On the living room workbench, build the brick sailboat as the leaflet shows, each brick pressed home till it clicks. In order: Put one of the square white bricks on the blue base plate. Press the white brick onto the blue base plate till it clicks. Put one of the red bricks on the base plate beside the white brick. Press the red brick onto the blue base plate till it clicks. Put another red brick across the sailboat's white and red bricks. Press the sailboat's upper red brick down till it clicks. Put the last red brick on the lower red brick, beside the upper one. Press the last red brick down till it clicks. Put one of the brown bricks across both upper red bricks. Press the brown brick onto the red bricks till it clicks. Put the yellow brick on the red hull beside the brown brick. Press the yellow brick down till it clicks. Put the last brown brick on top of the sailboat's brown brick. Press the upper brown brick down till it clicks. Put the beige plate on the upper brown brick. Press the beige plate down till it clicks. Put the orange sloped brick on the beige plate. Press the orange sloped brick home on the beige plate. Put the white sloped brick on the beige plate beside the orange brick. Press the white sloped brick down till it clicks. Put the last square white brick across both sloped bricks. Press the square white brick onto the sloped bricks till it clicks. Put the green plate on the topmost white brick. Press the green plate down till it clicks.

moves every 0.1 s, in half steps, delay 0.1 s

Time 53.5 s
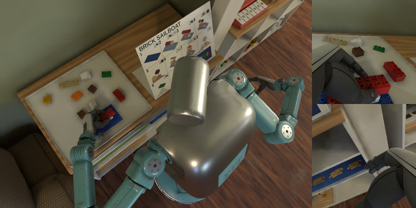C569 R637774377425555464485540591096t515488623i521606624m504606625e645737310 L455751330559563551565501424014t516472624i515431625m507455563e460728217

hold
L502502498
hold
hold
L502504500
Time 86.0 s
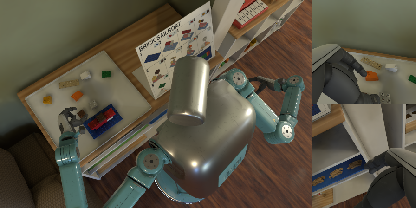C569 R637774377425555464485540591096t515488623i521606624m504606625e645737310 L429733328536564568589500453026t515482624i515424626m506457574e458717217

L397520527500462500500
L397526529500462500500
L402534530500460500500
L410540531498460500500
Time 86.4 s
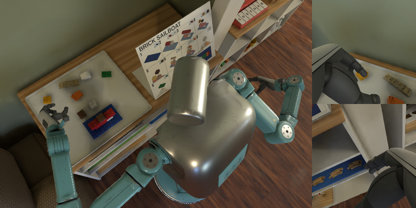C569 R637774377425555464485540591096t515488623i521606624m504606625e645737310 L406736335517564575598500478026t515482624i515425626m506457574e449716225

L426542529498460502500
L441540524500464502500
L459536521500474500500
L473530519500484500500
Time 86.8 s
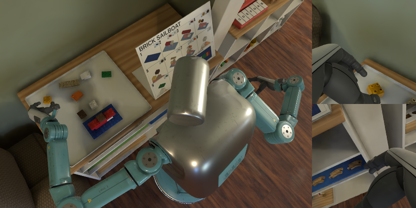C569 R637774377425555464485540591096t515488623i521606624m504606625e645737310 L390744341496564577600500505026t515482624i515425626m506457574e440716236

L487520510
L496508503
hold
hold
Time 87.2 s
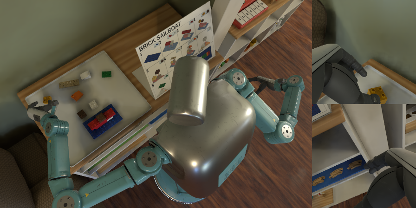C569 R637774377425555464485540591096t515488623i521606624m504606625e645737310 L386748343491564576599500513026t515482624i515425626m506457574e438717240

L500510510498498500500e494494511
L498522523
L497532531
L497542531
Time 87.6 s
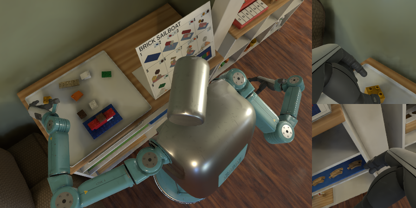C569 R637774377425555464485540591096t515488623i521606624m504606625e645737310 L385751346490565576599500513026t515482624i515425626m506457574e437717243

L498538525
L498530514
L499516506
hold
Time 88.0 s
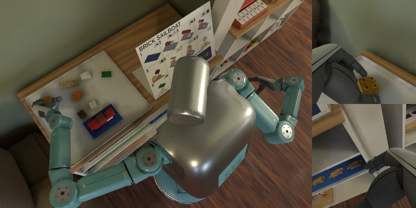C569 R637774377425555464485540591096t515488623i521606624m504606625e645737310 L385758351490565576599500513026t515482624i515425626m506457574e435719248

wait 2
Lt500496500i500506500
hold
Lt500496500i500506500
Lt500496500i500506500
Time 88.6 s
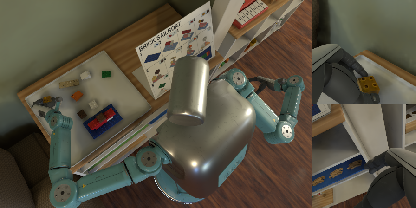C569 R637774377425555464485540591096t515488623i521606624m504606625e645737310 L385758351490565576599500513021t515479624i515429626m506457574e434719248

Lt500496500i500506500
Lt500496500i500506500
Li501505498
L500502500t500490498i501511497m500500498
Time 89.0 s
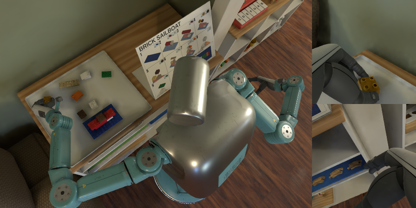C569 R637774377425555464485540591096t515488623i521606624m504606625e645737310 L385758351490565576599500513017t516477625i515433626m506457574e434719248

Lt501483495i502517494m500500497
Lt501481495i502517495m500500497
Lt501481495i503519494m500500497
Lm500500497
Lm500500497
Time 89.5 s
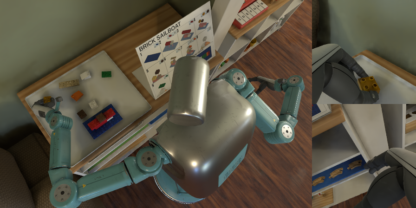C569 R637774377425555464485540591096t515488623i521606624m504606625e645737310 L385759351490565576599500513015t516476624i515435625m506457571e434719248

Lm500500497
hold
L500498500m500500497
L500482500
L502466500m500500497
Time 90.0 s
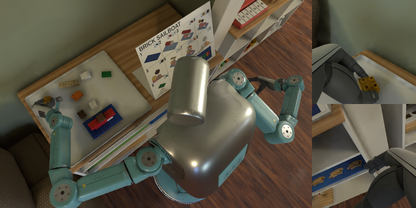C569 R637774377425555464485540591096t515488623i521606624m504606625e645737310 L385758351490565576599500513015t516476624i515435625m507456566e434719248

L509456494500510500500
L520454487500520500500
L533452478500528500500m500499499
L546454474500534500500
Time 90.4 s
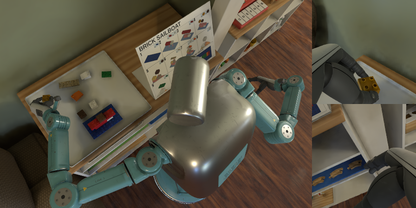C569 R637774377425555464485540591096t515488623i521606624m504606625e645737310 L387750349495565576600500507015t515476624i515435625m507456564e436717245

L560454468500536500500
L568456460500538500500
L576462457500538502500
L580468454500538500500
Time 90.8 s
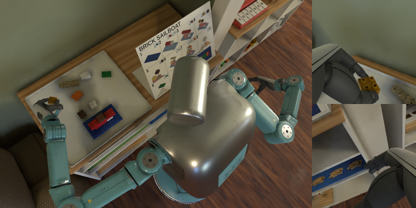C569 R637774377425555464485540591096t515488623i521606624m504606625e645737310 L400741343514565575598500482015t515476624i515435625m507455563e442716233

L584474454500538500500
L586482453500538500500
L584490456500538500500e541512457
L580500456500538500500e541516465
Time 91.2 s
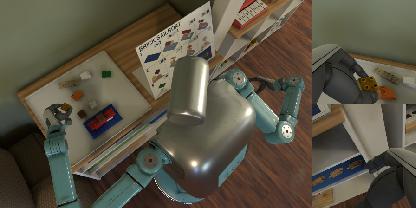C569 R637774377425555464485540591096t515488623i521606624m504606625e645737310 L418735333532565569590501457015t515476624i515435625m507455563e452716222

L575508461500538500500e536514472
L567516465498538498500e527510479
L554522471498536498500e516510489
L541524477500532500500e509510494
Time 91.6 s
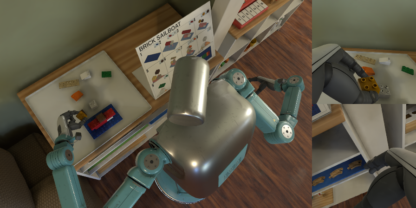C569 R637774377425555464485540591096t515488623i521606624m504606625e645737310 L434736324549565558575502434015t515476624i515435625m507455563e460719215

L528530485500522500500
L517534491500514500500
L508534497
L502528498
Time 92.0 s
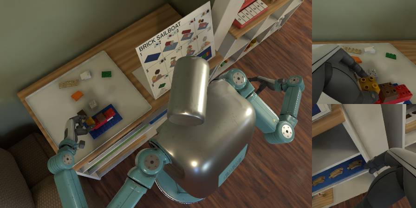C569 R637774377425555464485540591096t515488623i521606624m504606625e645737310 L441742320558565549563502422015t515476624i515435625m507455563e462720214

L500516500
hold
hold
hold
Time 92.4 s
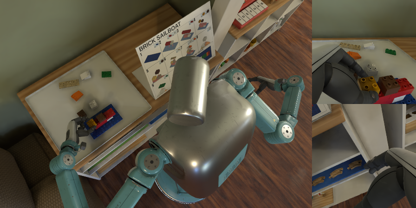C569 R637774377425555464485540591096t515488623i521606624m504606625e645737310 L441746320559565548563502422015t515476624i515435625m507455563e462720214

L500500500498500498500
L498502500495502497500
hold
L500504502
L502506502
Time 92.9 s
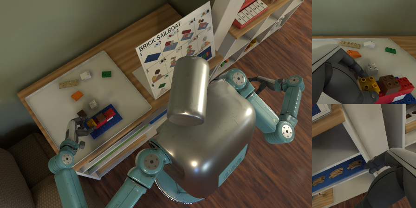C569 R637774377425555464485540591096t515488623i521606624m504606625e645737310 L441746320560565547562499421015t515476624i515435625m507455563e461720215

L500506500
hold
hold
Lt500485496i502514496
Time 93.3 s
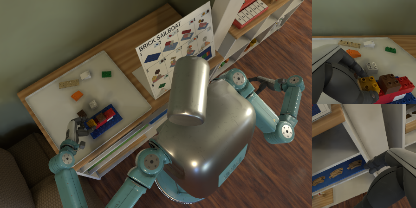C569 R637774377425555464485540591096t515488623i521606624m504606625e645737310 L441747320560565547562499421016t516476624i515435625m507455563e461720215

L500500500t500495499i501505499
Lt500501500i500499500
Lt500501500i500499500
L500492500t500502500i500498500
L502484500t500502500i500498500
L505478495t500504500i500497500
L508476487t500502500
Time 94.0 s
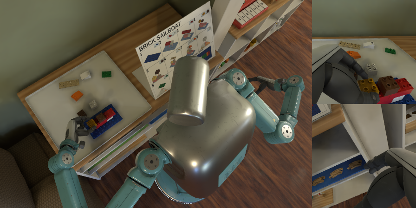C569 R637774377425555464485540591096t515488623i521606624m504606625e645737310 L441744320560565547562499421020t516479624i515431626m507455563e461720215

L513484478t499500500i500497500m500501504
L518494473t500499500m500502507
L515504479m500501508
L508512488t500499500m500500506
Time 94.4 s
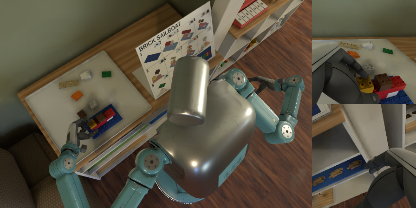C569 R637774377425555464485540591096t515488623i521606624m504606625e645737310 L444742315560565547562500422022t515480624i515428626m507457568e465721212

L501520496m500499504
L500524498
L500530498i499499500e502508500
L500530498
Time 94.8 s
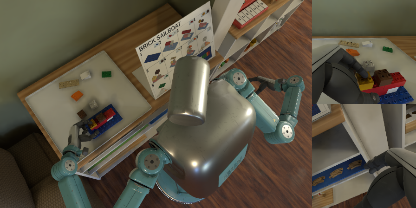C569 R637774377425555464485540591096t515488623i521606624m504606625e645737310 L444744314559565548562501422021t515479624i517429625m507456573e467721211

L502528500
Li496498500
L504516499
L504508499i495497501
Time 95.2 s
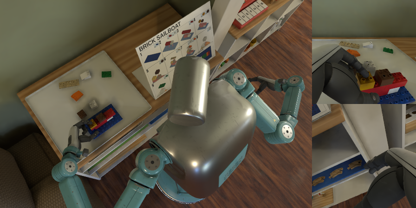C569 R638775377425555464485540591096t515488623i521606624m504606625e645737310 L444745314559564549562503422021t515479624i518429625m507456573e468722210

L504506501i495497501
hold
Li496497500
Li496497500
